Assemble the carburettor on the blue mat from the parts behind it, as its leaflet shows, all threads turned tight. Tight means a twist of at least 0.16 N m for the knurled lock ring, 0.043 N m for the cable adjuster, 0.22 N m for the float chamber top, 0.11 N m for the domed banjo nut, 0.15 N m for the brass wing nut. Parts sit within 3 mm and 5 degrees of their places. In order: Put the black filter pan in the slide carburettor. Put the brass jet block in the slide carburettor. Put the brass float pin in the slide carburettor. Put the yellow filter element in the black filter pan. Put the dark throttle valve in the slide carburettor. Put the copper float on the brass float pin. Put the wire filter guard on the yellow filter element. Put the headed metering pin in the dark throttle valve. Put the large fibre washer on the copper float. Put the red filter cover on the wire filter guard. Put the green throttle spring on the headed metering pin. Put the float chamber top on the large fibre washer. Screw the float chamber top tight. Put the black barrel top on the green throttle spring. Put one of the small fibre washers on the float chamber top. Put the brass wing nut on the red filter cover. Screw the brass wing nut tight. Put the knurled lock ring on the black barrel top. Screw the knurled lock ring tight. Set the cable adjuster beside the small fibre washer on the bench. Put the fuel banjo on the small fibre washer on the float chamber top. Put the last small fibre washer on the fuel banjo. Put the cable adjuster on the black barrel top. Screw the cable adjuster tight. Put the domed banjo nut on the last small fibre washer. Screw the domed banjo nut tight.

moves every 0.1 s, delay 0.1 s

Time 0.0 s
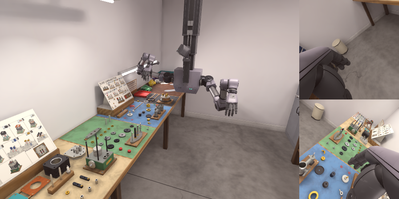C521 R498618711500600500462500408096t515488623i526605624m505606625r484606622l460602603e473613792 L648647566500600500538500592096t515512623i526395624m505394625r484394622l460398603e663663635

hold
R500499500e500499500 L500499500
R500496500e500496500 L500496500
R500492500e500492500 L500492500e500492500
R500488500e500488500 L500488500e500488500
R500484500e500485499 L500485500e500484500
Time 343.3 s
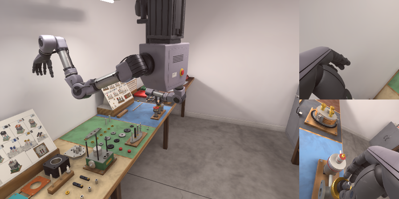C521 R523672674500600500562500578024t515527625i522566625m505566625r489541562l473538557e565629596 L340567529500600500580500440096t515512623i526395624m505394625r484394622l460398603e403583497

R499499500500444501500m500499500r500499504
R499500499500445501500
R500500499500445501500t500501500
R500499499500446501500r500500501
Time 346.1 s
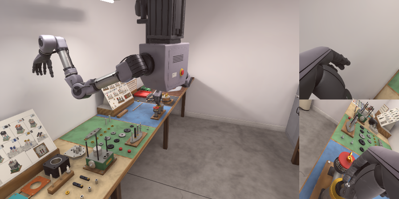C521 R522672674501600501433501426008t514532625i521556625m505554625r489540565l473538559e582603632 L340567529500600500580500440096t515512623i526395624m505394625r484394622l460398603e403583497

R498500500500553501500t502513496i500495498m500497498r500500497
R498500501500549501500t503514496i499494498r500500497l500500498
R499501501500545501500t503515495i499493498m500496498l500500498
R499501501500544501500t503516495i499492497r500500497l500500498
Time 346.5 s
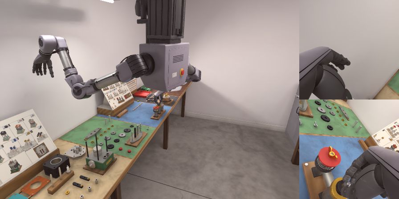C521 R522672674502600500401502490006t514534625i521557625m505553624r489540561l473538555e600590629 L340567529500600500580500440096t515512623i526395624m505394625r484394622l460398603e403583497

R499500500500541501500l500501498
R498500500501540501500t503515495r500501497l500501498
R498500501501539501500l500501498
R498500501501542501500
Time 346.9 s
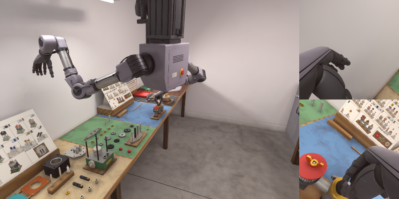C521 R522672674501600499411501547006t514533625i521556625m505553624r488541558l473539553e605593620 L340567529500600500580500440096t515512623i526395624m505394625r484394622l460398603e403584497

R499500501501546501500r500501498l500501499
R499500502501550500500
R500500502501552500500
R500500502501553500500
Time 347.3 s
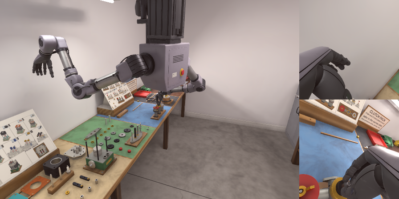C521 R523672675500600499464501593006t514533625i521556625m505552624r488542556l472539552e597611604 L340567529500600500580500440096t515512623i526395624m505394625r484394622l460398603e403584497

R500500502501553499500
R501500502501552499500
R501500502501554499500
R501500502500553499500
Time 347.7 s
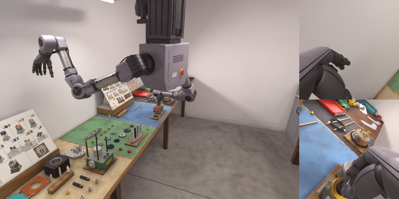C521 R523672675499600500539501592006t514533625i521555625m505552624r488542556l472539552e575626596 L340567529500600500580500440096t515512623i526395624m505394625r484394622l460398603e403584497

R501500501500554499500t504517495m500499500r500501500l500501499
R501500500500552498500
R501500500500546498500
R501500501500527498500
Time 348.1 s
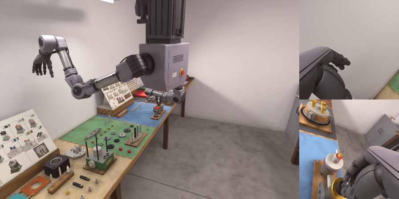C521 R523672674499600500591501541006t513533625i521555625m505553624r488543556l472540551e555629602 L340567529500600500580500440096t515512623i526395624m505394625r484394622l460398603e403584497

R502500501500509499500t506517495m500497498
hold
hold
hold
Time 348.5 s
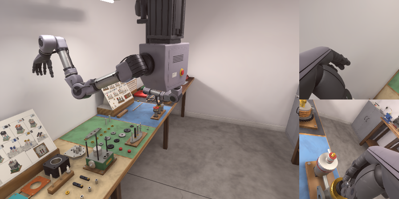C521 R523672674499600500594501534006t513533625i521555625m505553624r488543556l472540551e553629603 L340567529500600500580500440096t515512623i526395624m505394625r484394622l460398603e403584497

R500500501500502499500t504511497i500496499m500498499
R500500501500503499500t501503500i500499500m500499500
R499500501500504500500t500499500i500500499m500501500
R499500500500504500500i500500499
R499500500500504500500t500499500i500501500m500501500
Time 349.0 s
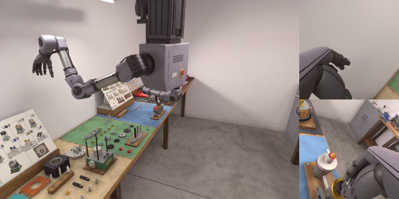C521 R523672674499600500595500530009t513531625i521557625m505554624r488543556l472540551e551628604 L340567529500600500580500440096t515512623i526395624m505394625r484394622l460398603e403584497

R499500500500499500500i500501500m500501500
R499500501500479500500t500496500i500504500m500504500
R500500500500458500500t501496499i501506500m500510500r500499504l500499503
R500500499500447500500t501498499m500511500r500498506l501498505
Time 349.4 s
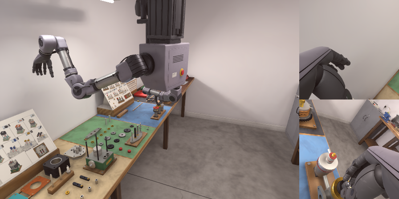C521 R523672675499600500588501547014t513529625i522559625m505557624r488543556l472540551e557629600 L340567529500600500580500440096t515512623i526395624m505394625r484394622l460398603e403583497

R500500500501445500500t501500500i500504501m500508501r500497507l501498506
R499500500501444500500t501501500m500502501r500499505l500499505
R500500499500444500500r500500504l500499504
R500499500500444501500m500498500
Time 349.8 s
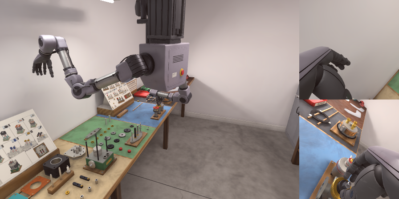C521 R523672674501600500527500596022t514528624i522565625m505566625r489540564l473538558e580624596 L340567529500600500580500440096t515512623i526395624m505394625r484394622l460398603e403583497

R500499500500445501500
R500500499499445501500
R500500499499445501500
R500499499499449502500
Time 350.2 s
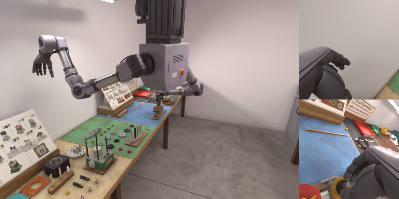C521 R522672674501600500448501585021t515529624i522565626m505565625r489540566l473537559e602605609 L340567529500600500580500440096t515512623i526395624m505394625r484394622l460398603e403583497

R500499500499455502500
R501500500499458501500
R501500501500461500500
R500499501500462500500
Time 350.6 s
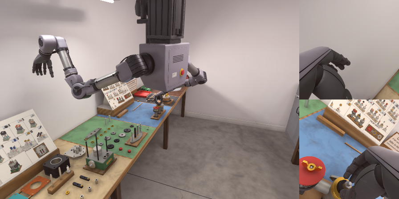C521 R523672674501600500406501535021t515529624i522565626m505565625r489540566l473537559e605590624 L340567529500600500580500440096t515512623i526395624m505394625r484394622l460398603e403583497

R500499501499460500500
R500499500499457500500
R499498499499453501500
R499498499498450501500
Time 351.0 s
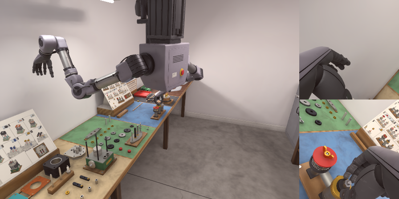C521 R523672674501600501403501475021t515529624i522565626m505565625r489540566l473537559e596592631 L340567529500600500580500440096t515512623i526395624m505394625r484394622l460398603e403584497

R500499499498452500500t500502500i500497500m500498500
R499499498499471500500t500505500i499494500m500495500
R500499499499491499500
R501500500499502499500t500505500i499494500m500495500
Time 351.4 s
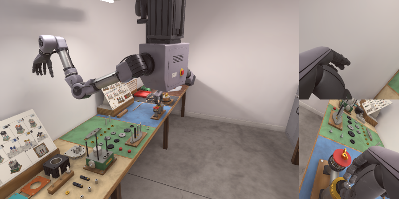C521 R523672674499600501429500430015t515531624i522561626m505562625r489540566l473537559e584601632 L340567529500600500580500440096t515512623i526395624m505394625r484394622l460398603e403583497

R500500500500504499500t500505500i499494500m500495500
R499500499500504500500t500499500m500495500
R497500498500503500500i500499499m500495500
R496500497500503500500t501508498i500495498m500499499
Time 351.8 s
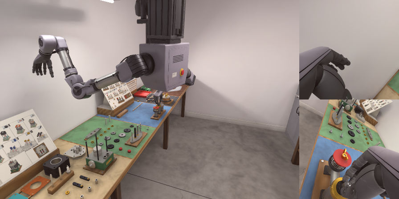C521 R523672673500600500426500433010t514532625i521556626m505556626r489540566l473537559e586601631 L340567529500600500580500440096t515512623i526395624m505394625r484394622l460398603e403583497

R496501498500509500500t502517496i500494498m500498498r500500498l500500498
R497501500500527500500t502522493i499490497m500495496r500500497
R497501501500544500500l500500497
R497501501500548501500i499490496r500500497
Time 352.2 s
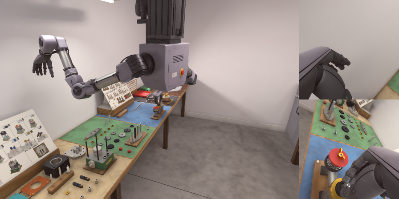C521 R522672674502600501410502456006t513532625i521555626m505553623r489541563l473537558e594595630 L340567529500600500580500440096t515512623i526395624m505394625r484394622l460398603e403583497

R497501501500546501500t505520494m500498499r500500497l500500498
R497501502500543501500t507520494l500500498
R497500502501540502500m500497499r500501497l500500498
R497500502501540502500
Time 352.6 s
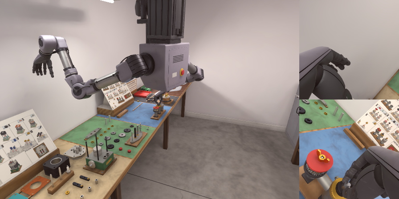C521 R522672674502600499402502520006t510533625i521553625m505553623r489541560l473537555e604591624 L340567529500600500580500440096t515512623i526395624m505394625r484394622l460398603e403583497

R498500502501543501500t509520493i499492497r500501497l500501498
R498500503501546501500
R499500503501549501500t510521493m500498499r500501498l500501498
R500500504501553500500
